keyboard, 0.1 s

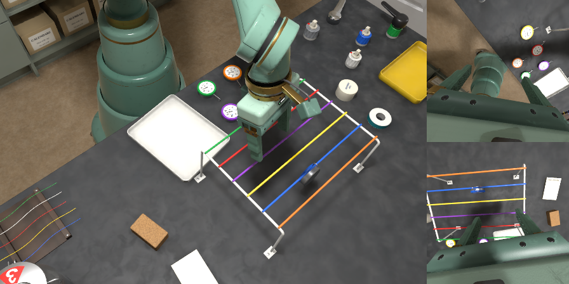R 127 563 347, 18 97 -17, -64 -2 -77, 75. L 123 551 767, 0 100 1, -18 1 -98, 110. Camera 1569, 4 86 51, 100 -4 0

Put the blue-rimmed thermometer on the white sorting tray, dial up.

R> d20 f3 w5 k1 e2 l1
